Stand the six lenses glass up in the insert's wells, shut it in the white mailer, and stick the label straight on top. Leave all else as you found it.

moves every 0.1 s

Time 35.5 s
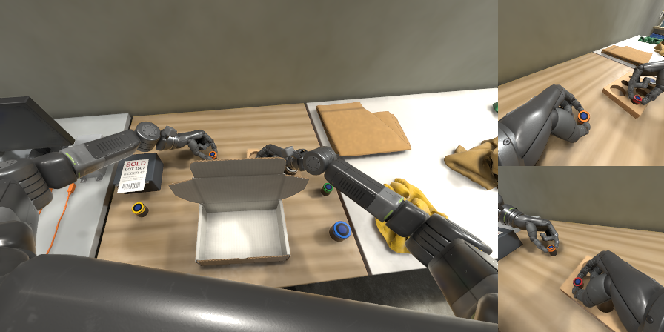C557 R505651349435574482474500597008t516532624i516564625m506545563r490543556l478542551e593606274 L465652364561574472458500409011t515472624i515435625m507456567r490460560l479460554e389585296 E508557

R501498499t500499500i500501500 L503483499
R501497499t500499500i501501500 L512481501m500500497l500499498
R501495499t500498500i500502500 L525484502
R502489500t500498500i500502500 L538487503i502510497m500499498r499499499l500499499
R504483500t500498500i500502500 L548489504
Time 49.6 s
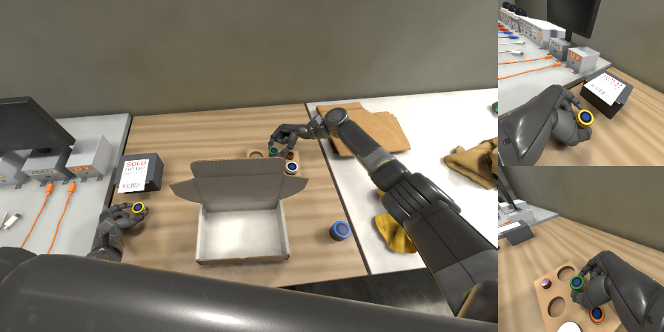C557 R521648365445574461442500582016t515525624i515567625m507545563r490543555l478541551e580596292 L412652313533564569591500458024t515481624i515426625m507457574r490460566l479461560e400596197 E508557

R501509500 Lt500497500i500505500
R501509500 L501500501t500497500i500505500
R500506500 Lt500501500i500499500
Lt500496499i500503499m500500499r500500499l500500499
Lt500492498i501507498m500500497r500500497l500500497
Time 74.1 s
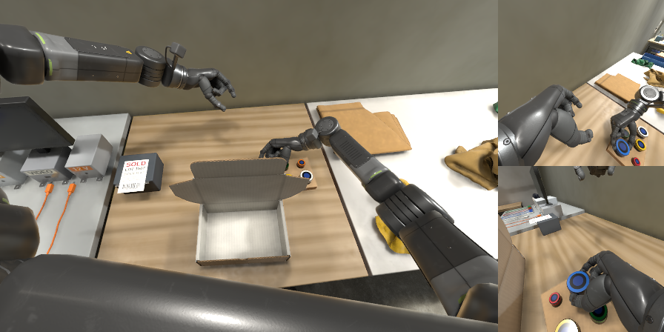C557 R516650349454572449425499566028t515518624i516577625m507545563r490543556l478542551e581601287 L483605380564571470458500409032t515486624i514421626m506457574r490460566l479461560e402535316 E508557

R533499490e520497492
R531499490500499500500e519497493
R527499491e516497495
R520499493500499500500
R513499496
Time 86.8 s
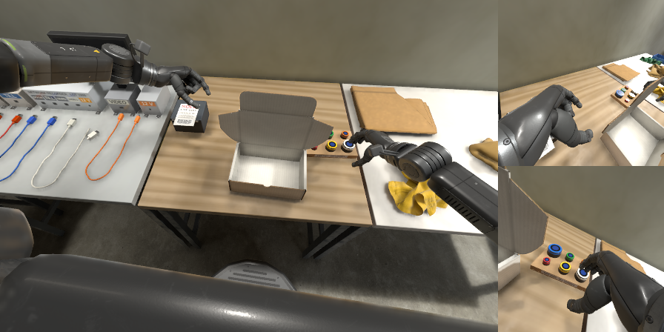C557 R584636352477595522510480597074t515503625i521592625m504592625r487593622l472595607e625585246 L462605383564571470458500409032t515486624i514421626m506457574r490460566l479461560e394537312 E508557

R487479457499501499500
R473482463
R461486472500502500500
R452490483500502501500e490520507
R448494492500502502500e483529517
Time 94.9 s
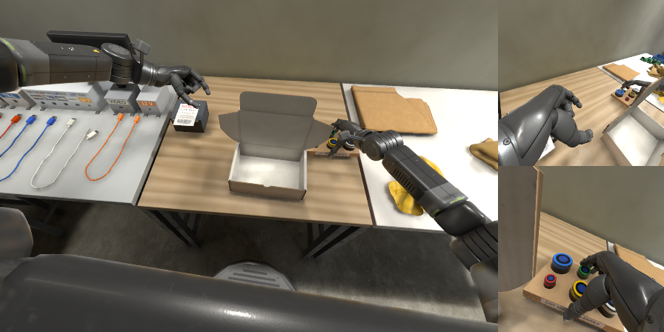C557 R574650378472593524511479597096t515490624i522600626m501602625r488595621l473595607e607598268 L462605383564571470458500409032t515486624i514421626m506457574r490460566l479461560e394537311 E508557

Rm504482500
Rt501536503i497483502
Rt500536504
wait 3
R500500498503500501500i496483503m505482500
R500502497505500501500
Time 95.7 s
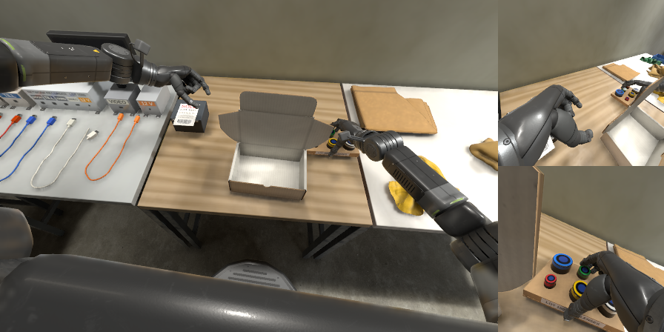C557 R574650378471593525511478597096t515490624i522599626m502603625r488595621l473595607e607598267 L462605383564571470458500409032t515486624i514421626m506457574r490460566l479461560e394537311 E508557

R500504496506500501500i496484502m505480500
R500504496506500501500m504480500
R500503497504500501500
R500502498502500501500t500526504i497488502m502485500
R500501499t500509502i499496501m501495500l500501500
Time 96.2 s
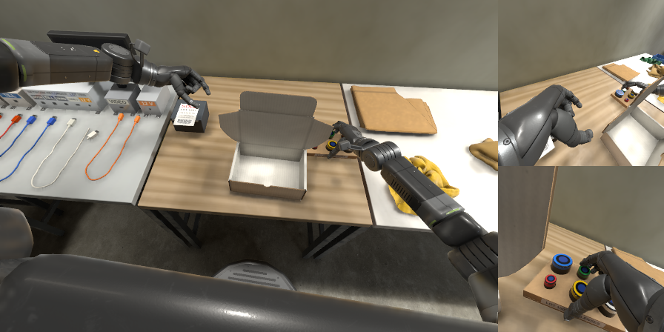C557 R574652377469589534511468594096t515490624i522599626m502603626r488595621l473595607e606601264 L462605383564571470458500409032t515486624i514421626m506457574r490460566l479461560e394537312 E508557

Rt500499500i500501500m500501500r500501500
Ri500501500m500501500r500502500
Rt500499500i500501500m500502500r500503500l500502499
Rt500499500i500501500m500502500r500503500l500503499
Rt500496498i499506497m501506498r500507500l500506497
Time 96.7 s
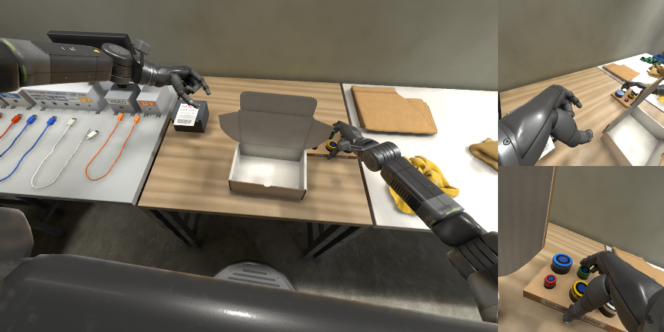C557 R574652377469589534511468594096t515487623i523602626m502606625r488598621l473597606e606601264 L462605383564571470458500409032t515486624i514421626m506457574r490460566l479461560e394537312 E508557

Rt500491494i499513493m502509495r500514497l500508495
Rt500492496i498514493m502507496r500515496l499512493
Rt500497498i499509495m501503498
R500499499500500499500t502500500i500504497
R499500500496502494500t500501500i500502498l499504497
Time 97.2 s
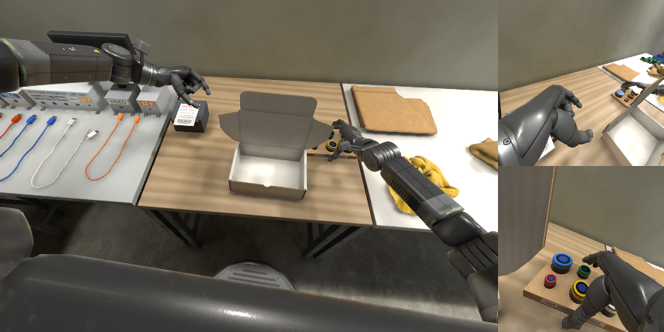C557 R574652377469589533511469594096t515480619i521611622m504614621r487614618l472608599e606601264 L462605383564571470458500409032t515486624i514421626m506457574r490460566l479461560e394537312 E508557

R498501501492505488500
R498501502491506485500t499500500
R499501502491506485500
R500500501494504490500i501504497
Ri501505496
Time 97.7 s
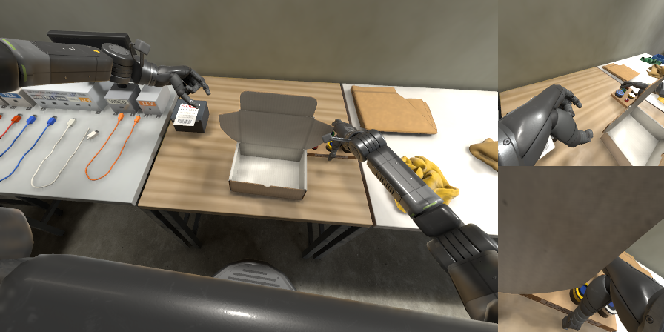C557 R574653378492597522514479597096t515481619i521609623m504614621r487614618l472609599e600604269 L462605383564571470458500409032t515486624i514421626m506457574r490460566l479461560e395537312 E508557

hold
Ri500503497
R500499499i500501500
R500500499t500506503i500494504m500494503r500494503l500491505
R500501500t500511505i500488506m500488504r500488504l500487508
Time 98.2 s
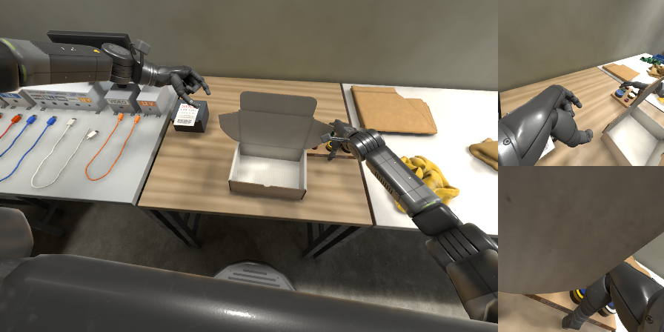C557 R574654378492597522514480597096t515481619i521613620m504613622r487613618l472607600e600604269 L462605383564571470458500409032t515486624i514421626m506457574r490460566l479461560e394537312 E508557

R500502499t500511505i500486505m500488503r500488503
R500501499t500509503i500495502m500489502r500490502l500496502
Rt500499500i499500500m500499501r500496500l500502499
Rt501509502i499497501m500497501r500499500
Rt501522504i499488503m501493501
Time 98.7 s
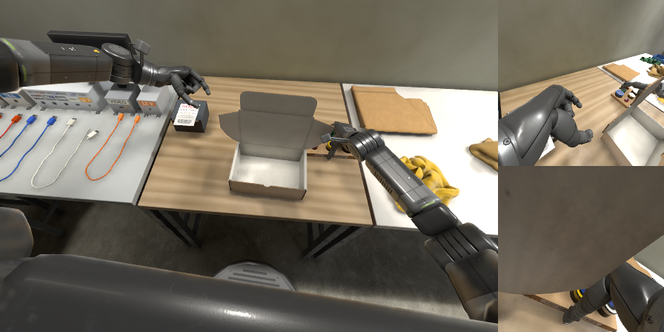C557 R574654378492597522514479597096t515487623i521608623m503604625r488600621l472599605e599604269 L462605383564571470458500409032t515486624i514421626m506457574r490460566l479461560e394537312 E508557

R500501499t501537504i499480505m501489501
Rt501539503i499479505m501488501
Rt501542503i499476505m501484500r500498500l500499500
Ri498475505r500496500l500497501
Rl500498501
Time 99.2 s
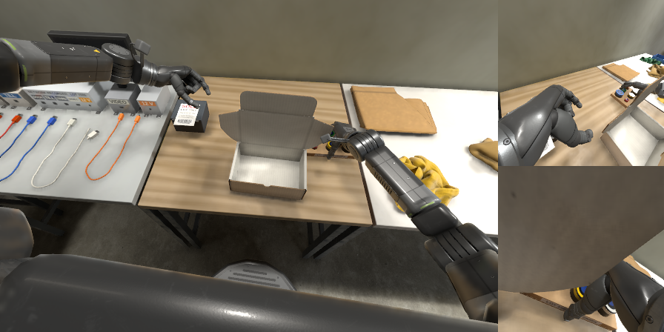C557 R574654379492597522514479597096t515490623i522606624m503603625r488599621l472598605e599604270 L462605383564571470458500409032t515486624i514421626m506457574r490460566l479461560e395537313 E508557

Ri498476505
R501499500
R501497499
R501494498t502541503
R502492498
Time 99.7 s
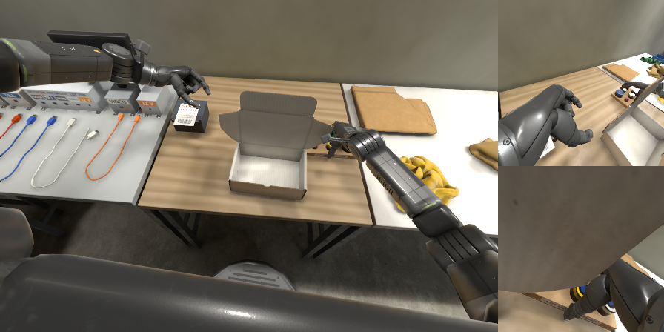C557 R574653378492597523514479597096t515491624i522606624m503603625r488596621l472597606e600604269 L462605383564571470458500409032t515486624i514421626m506457574r490460566l479461560e395537312 E508557

R502489497e507492502
R501486497i497475505e507492502
R500485498
R501488498m503484500
Ri496477504
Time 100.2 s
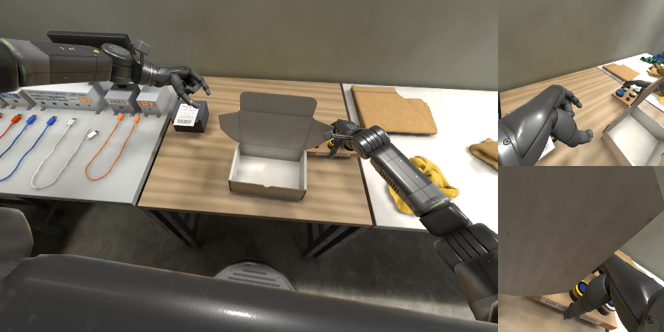C557 R574649377492597521514480597096t515491624i523605625m502602625r488596621l472597606e602602268 L462605383564571470458500409032t515486624i514421626m506457574r490460566l479461560e394537312 E508557

Rt501540502
Rm504485500
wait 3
Rt500540502i495477504m504484500
R500496499
hold
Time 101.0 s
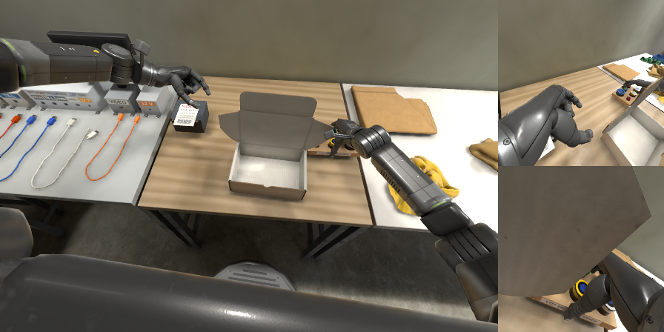C557 R575649377492597521514480597096t515491624i523605625m502602625r488596621l472597606e602602268 L462605383564571470458500409032t515486624i514421626m506457574r490460566l479461560e394537311 E508557

hold
hold
Rm505484500
Rt501539503
Ri495477504
hold
hold
hold
hold
Ri494477504
Rm505484500
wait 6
Rt500539503
Rm506484500
hold
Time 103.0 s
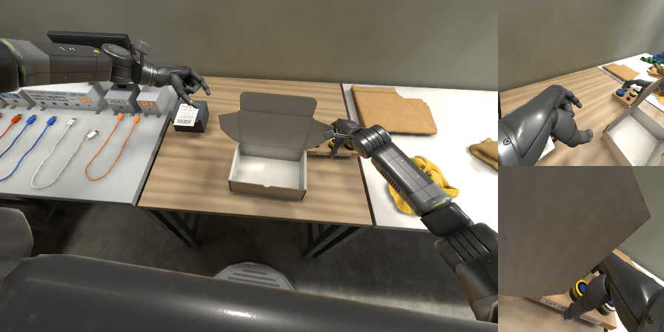C557 R575649377492597521514480597096t514490624i522604625m503602625r488596621l472597606e602602268 L462605383564571470458500409032t515486624i514421626m506457574r490460566l479461560e394537311 E508557

Ri494477504
hold
Rt501539503
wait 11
Ri494477504
hold
hold
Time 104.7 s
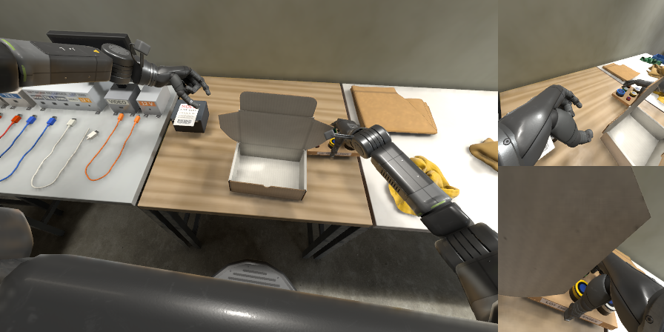C557 R575649377492597521514480597096t514490624i522604625m503602625r488596621l472597606e602602268 L462605383564571470458500409032t515486624i514421626m506457574r490460566l479461560e394537311 E508557

hold
hold
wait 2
R501495492t502541503i494476504m505483500
R503494484500501499500t502543502i494475504m505482500
R506492473500502498500
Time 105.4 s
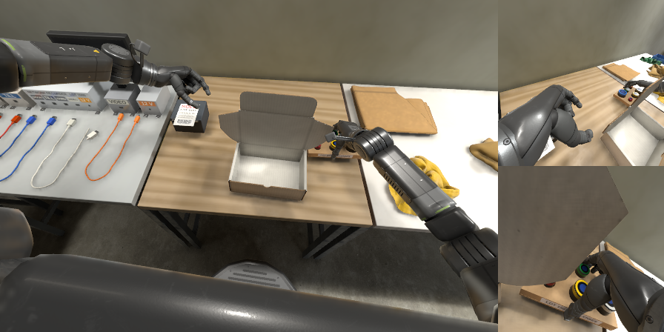C557 R575649374493597521514480597096t515490624i521604625m503602625r488596621l472597606e604602266 L462605383564571470458500409032t515486624i514421626m506457574r490460566l479461560e394537311 E508557

R508489464500503497500t501544502
R508486459501504497500
R507484458501504497500t501543502
R506481458500504497500
R505479459500503497500
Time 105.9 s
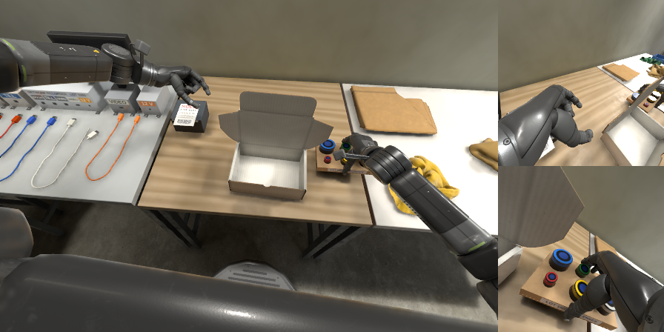C557 R579642353500598522520478596096t515491624i521605625m503602625r488596621l472597606e613601250 L462605383564571470458500409032t515486624i514421626m506457574r490460566l479461560e394537312 E508557

R502476460500503497500
R499474461500503497500t500543502e516485480
R493470464500503498500
R487469468500502498500
R478469474500502499500
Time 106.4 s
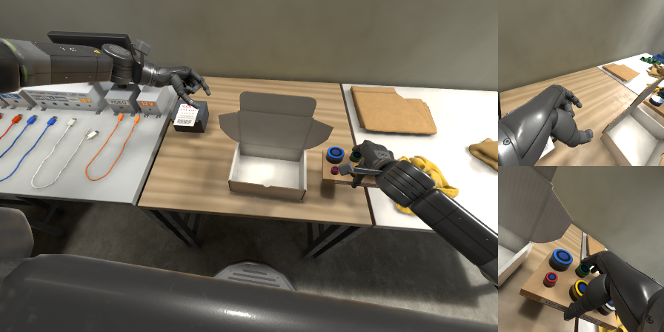C557 R576629335505597522524477594096t515491624i521605625m503602625r488596621l472597606e619595240 L462605383564571470458500409032t515486624i514421626m506457574r490460566l479461560e394537312 E508557

R470472481499501500500
R463477489
R458482495500499501500
R456488500500499502500e473521531
R455492503500499502500m506481500e470519532
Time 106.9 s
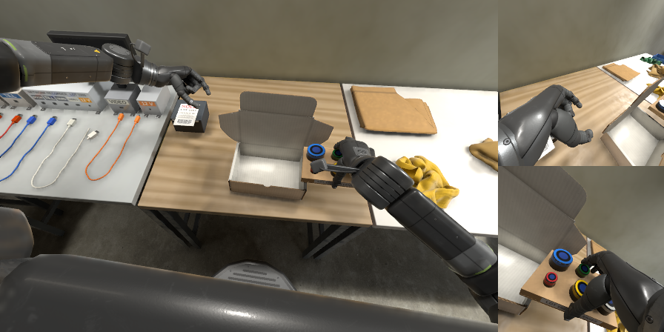C557 R556620332503598522524478595096t515491624i521605625m503602625r488596621l472597606e611603250 L462605383564571470458500409032t515486624i514421626m506457574r490460566l479461560e394537312 E508557

R456496506500499502500
R457498508501498502500
R457502508501498502500t500543502
R458503508500498502500
R458505509500498503500
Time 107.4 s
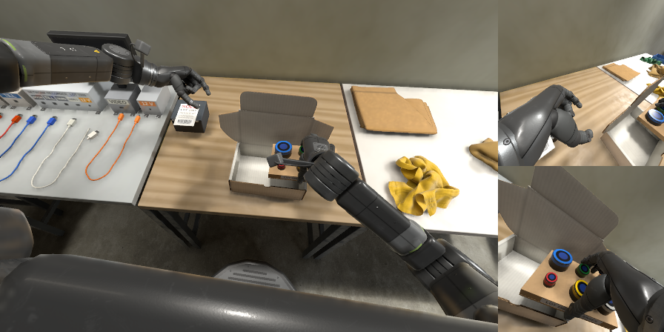C557 R534622336499598521522480595096t514491624i521605625m504602626r488596621l472597606e593612263 L462606383564571470458500409032t515486624i514421626m506457574r490460566l479461560e395537312 E508557

R459506510501498503500i495475504e468507519
R460508510501498502500e470505517
R462507510501498502500e471504515
R469506507m505481500
R478504505501499502500
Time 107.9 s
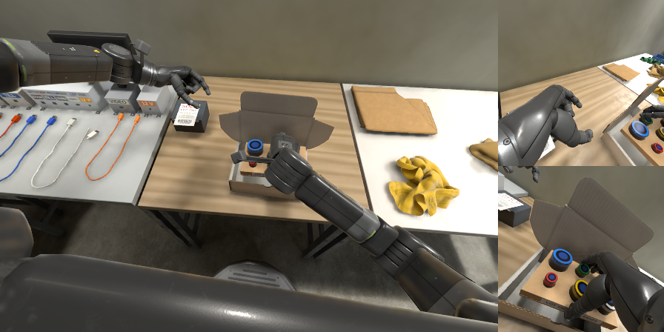C557 R515627342495598521520480596096t514491624i521605625m504602626r488596621l472597606e578615271 L463605383564571470458500409032t515486624i514421626m506457574r490460566l479461560e395537312 E508557

R489500502
hold
hold
hold
R501497499500500500500
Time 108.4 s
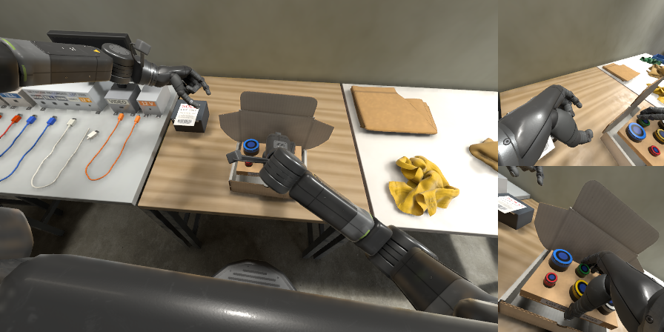C557 R513628342494597522520480596096t514491624i521605625m504603626r488596621l472597606e576616271 L463605383564571470458500409032t515486624i514421626m506457574r490460566l479461560e395537312 E508557

hold
Rt501542502
R501498500
R503506504
R504514508
R504521507500501500500
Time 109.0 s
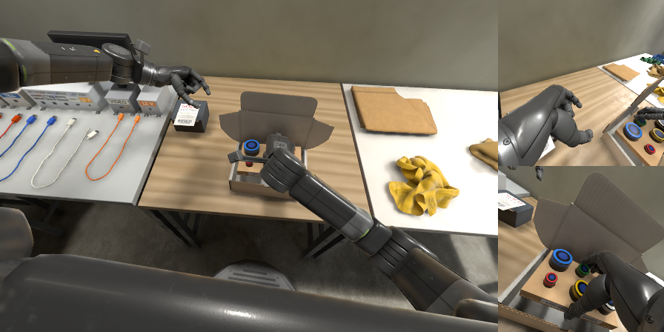C557 R514632344494597521520480596096t514491624i521604625m504602626r488596621l472597606e576616271 L463605383564571470458500409032t515486624i514421626m506457574r490460566l479461560e395537312 E508557

R502524503
R500525500
R500524499t502542502e502503493
R500520498e502502495
R501515499501500500500
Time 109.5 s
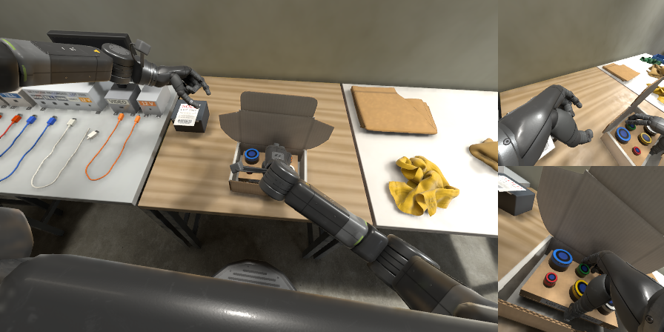C557 R514644346494598521521481596096t514491624i521604625m504602626r488596621l472597606e576618267 L463605383564571470458500409032t515486624i514421626m506457574r490460566l479461560e395537312 E508557

R501510499502500500500
R501508498502500500500
R501507498502500500500
R501506498502500500500
R501506498503500500500
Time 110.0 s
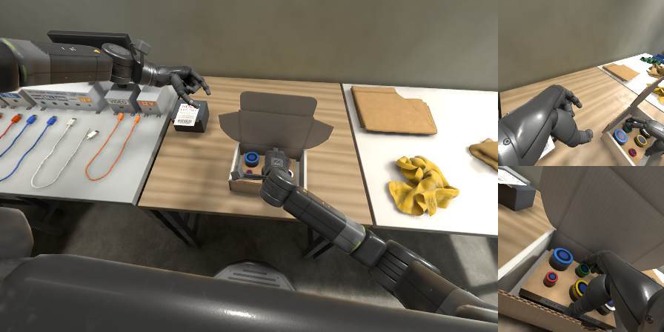C557 R514651346494597524521477595096t515491624i521605625m504602626r488596621l472597606e576619264 L463605383564571470458500409032t515486624i514421626m506457574r490460566l479461560e395537312 E508557

R501508498
Rt500542502
R501505499499500499500
hold
hold
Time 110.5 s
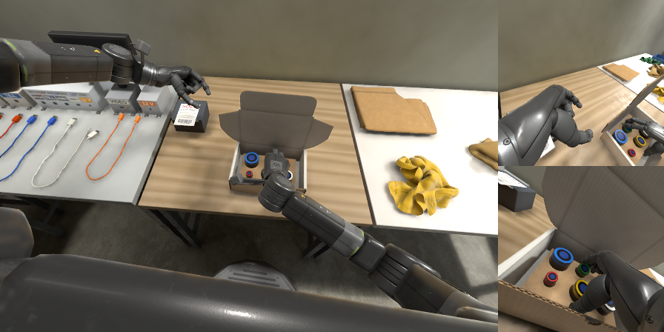C557 R514652346495596529520473594096t515491624i521605624m504602626r488596621l472597606e576620263 L463605383564571470458500409032t515486624i514421626m506457574r490460566l479461560e395537313 E508557

hold
R502503500t500532503i496481504m504486500
Rt500510503i498494502m501495501
R502502501t500499500i500501500m500501500r500501500
R502501501t500499500i500501499r500502500l500501499
R502498501t500499500i500502499m501502500r500503500l500502499
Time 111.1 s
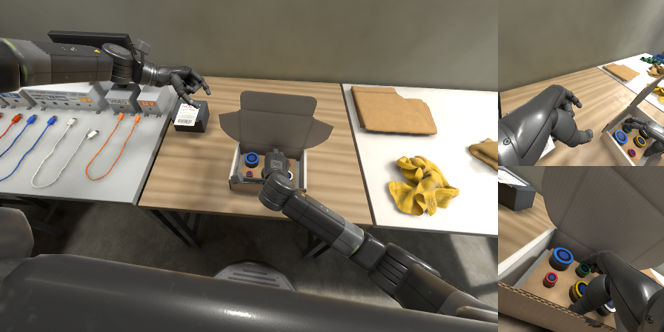C557 R514652346495596528520474594096t515487623i522606624m503604626r488597621l473597606e576620263 L463605383564571470458500409032t515486624i514421626m506457574r490460566l479461560e395537312 E508557

R501494500i499503498m501503499r500503500l500503499
R501486499t500499500i500508496m500504499r500504500l500503499
R501479499t500500499i500508496e502495508
R501472500t500500499i500504498
R501469500t500500499i500500499r500505500l500504497
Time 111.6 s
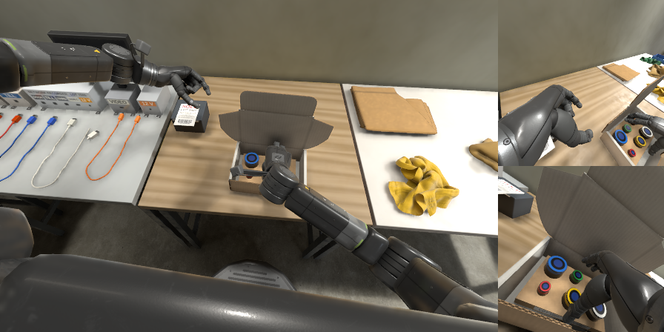C557 R514643347495596526520475595096t515485621i521607623m504608625r487602621l473601604e577618266 L463605383564571470458500409032t515486624i514421626m506457574r490460566l479461560e395537312 E508557

R500471497r500508499
R500478495t500499500m500501499l499506497
R500487496
hold
Rt500501500
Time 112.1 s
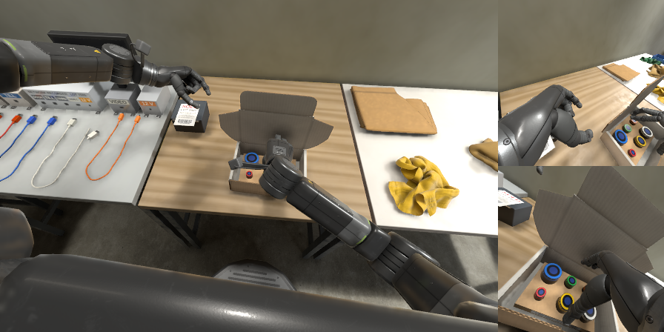C557 R514636346495596526520475595096t515484621i521604625m504609624r487610621l472607601e576617268 L463605383564571470458500409032t515486624i514421626m506457574r490460566l479461560e395537312 E508557

hold
hold
Rt500499500
R501499499i499504498m500495501r500499500
Rt500500501i497503499m500473498r500481502l501494503
Rt500502501i496502499m501447480r500451491l503467507
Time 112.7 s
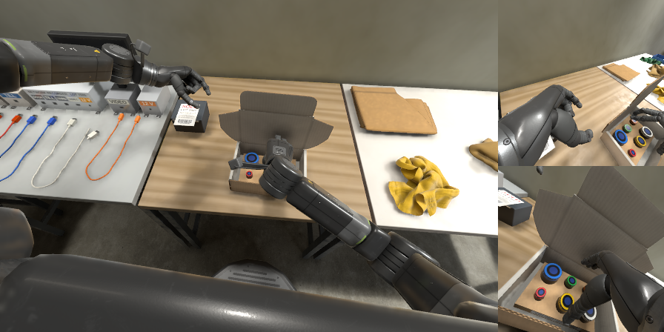C557 R514636346495596526520475595096t515485621i520604625m504606624r487609621l472607601e576617268 L463605383564571470458500409032t515486624i514421626m506457574r490460566l479461560e395537312 E508557

Rt500503501i495501499m502443456r502435462l506438489
Rm502464459r503452447l506441460
Rr502480460l506468454
Ri500502499r501497483l502495471
Rm501499494l500500492
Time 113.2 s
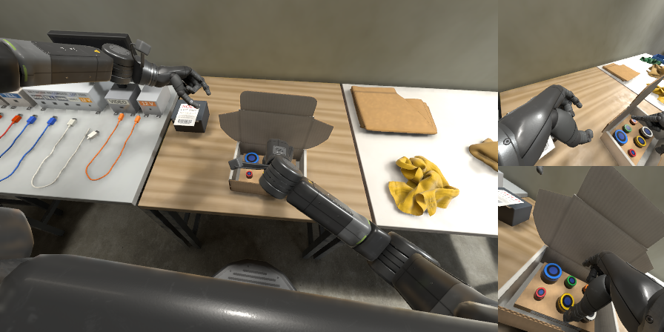C557 R514636346495596526520475595070t515488623i515602625m506544580r490540571l478539563e576617268 L463605383564571470458500409032t515486624i514421626m506457574r490460566l479461560e395537312 E508557

Rr500500495l500500496
Rm500500496
Rl500500498
Rm500500499
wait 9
R501499499500500501500t500502501i499500500
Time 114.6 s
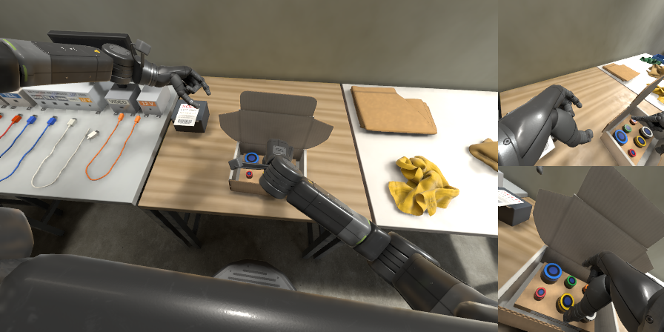C557 R514636346495596526520475595069t515488623i515601625m506544574r490540566l479539560e576617268 L463605383564571470458500409032t515486624i514421626m506457574r490460566l479461560e395537312 E508557

R504498498502499502500t500512502i499495500 L504498497503501499500t500506500i500494500
R509497496505497504500t500518502i500490500 L507498495507502497500
R515495493507494507500t500514501i500489500 L511497493511503496500t500505500e486518491
R518492492510492509500t500510500i500490500e538495478 L514495491514505494500
R521488491511491510500t500504500l500500499e543491474 L515492490516505493500
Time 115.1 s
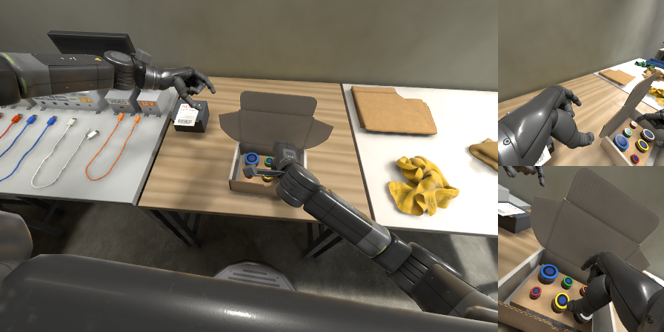C557 R517634344486594533517470594047t515504625i515590626m506544574r490540566l479539560e587616261 L466605382566571476455512411040t515491624i514415626m506457574r490460566l479461560e390543309 E508557

R524484492512490511500t501519499i501480499m500500497r500501498l500500498e544486472 L516491490517505492500
R525480493513489511500t500502500i500499500m499500500r500501500l501500500e543482471 L516490490517506491500
R526478494513489510500t501515498i501486498m500500499r500500499l500500499e542479472 L515490489517506491500
R525474495512489509500t500492500i500509500m500500502r500500501l500500501 L514490489516505491500
R526471497512488509500 L514489489516505490500
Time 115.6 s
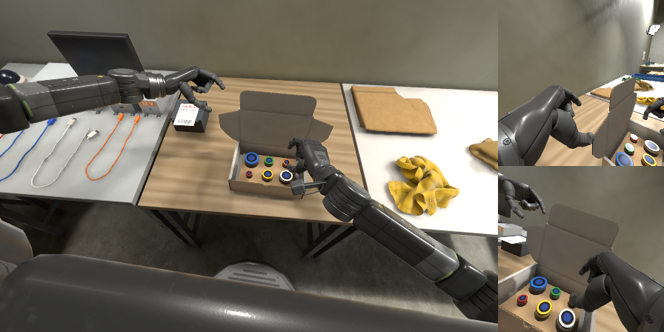C557 R528624342464580547507452587027t515518624i515575625m506544573r490540565l479539559e608607248 L473600377575566490451544425041t515491624i514415626m506457574r490460566l479461560e385555305 E508557

R527469500512487509500 L514490488517506489500
R527468501512487509500 L513491488516505489500
R527466504512486508500 L512493488515505490500
R526465506511485508500 L511495489513504490500
R524466510510485507500 L508497491510503492500
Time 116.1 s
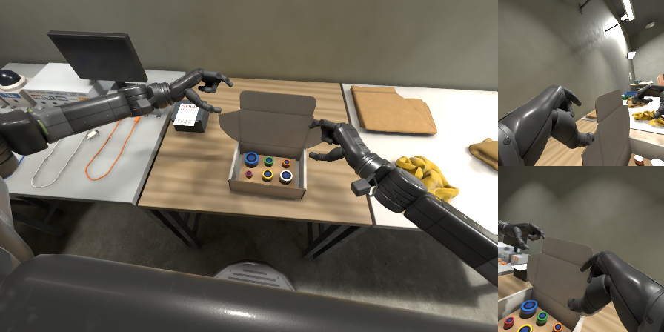C557 R541608343441563551496435576041t515509625i515585625m506544574r490540566l478539559e622592240 L480595372585553499455571445041t515491624i514415626m506457574r490460566l479461560e385567302 E508557

R523467514510484507500 L505499493507502494500
R520473519508483506500 L503499497504501497500
R518479522507483505500
R514488525505484504500e494495532 L500499500
R508497525503485503500e488502535
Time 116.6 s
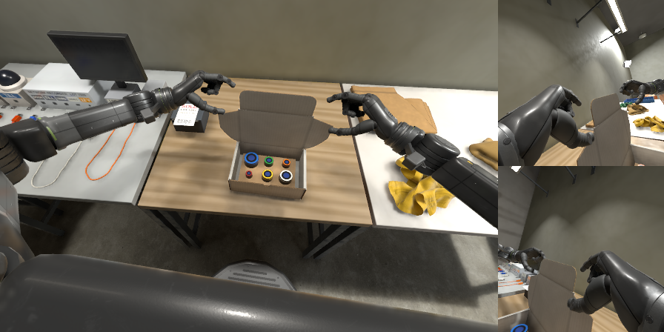C557 R552593353421548538482423561041t515509625i515585625m506544574r490540566l478539559e625583251 L482595370588547501459578453041t515491624i514415626m506457574r490460566l479461560e386570302 E508557

R503503521502487502500e487503533
R500505516501491501500
R499504508
R499501501500499500500
R500499498
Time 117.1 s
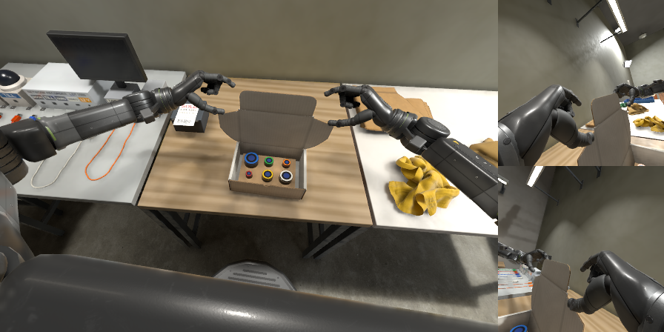C557 R552595360415546527475422557041t515509625i515585625m506544574r490540566l478539559e621584261 L482595370588547501459578453041t515491624i514415626m506457574r490460566l479461560e386570301 E508557

hold
hold
R495503501502499500500t500501500i500499500 L504504498501501499500t500499500i500501500
R490508501504497500500t500503500i500497500 L509509497503503498500t500497500i500502500
R486513502507493501500t500508500i500493500m500500499r500500499 L514513498506507497500t500494500i501504500
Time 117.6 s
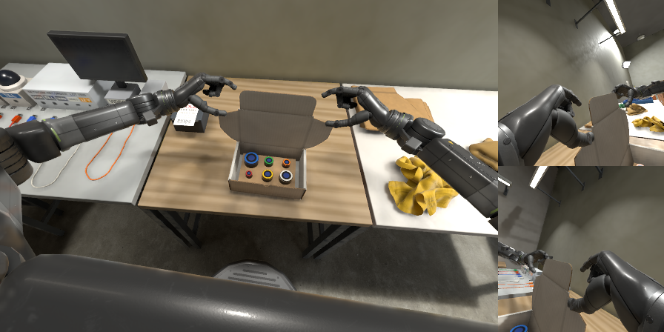C557 R551597360415546526474420555039t515509625i515584625m506544574r490540566l478539559e619585263 L484597370589546501460580455039t515491624i514416626m506457574r490460566l479461560e388572302 E508557

R484514502510489501500t500501500i500498500m500500499r500499500 L516514498509511496500t501485499i502513499m500500498r500500497l500499498
R487512502511487502500t500505500i500494500r500500499 L513513498511514495500t500498500i500503500m500500501r500501500l500499500
R491507501512485501500t500499500i500501500m500500501r500500501 L508508498512515495500t501489499i501512499m500500499r500500499l500500499
R495502499514487499500m500500501 L504502497514513497500t499506500i499495500m500500501r500500501l500500501
R497499496515490496500t500499500i500502500 L501499496516510499500t500505500
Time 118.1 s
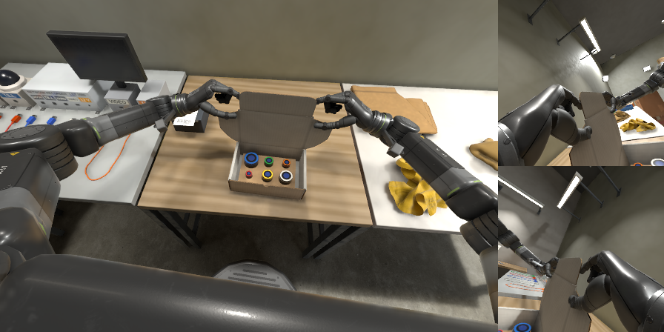C557 R545602360410540515466411530033t516513625i515580626m506544574r490540566l478539559e608590274 L489602368591540488459589481024t516480624i515426625m506457573r490460565l478461559e401578310 E508557

R498498494516493494500 L501498494517507502500t499508500i499492500r500500501
R497498494517494491500 L502498492518506504500t498506500i500495500
R496498494516493490500t498500500 L502498492518507506500
R496498495514491488500t496500499 L502499494517508507500
R496499496513491487500t495501499 L503499495516508509500i501500500
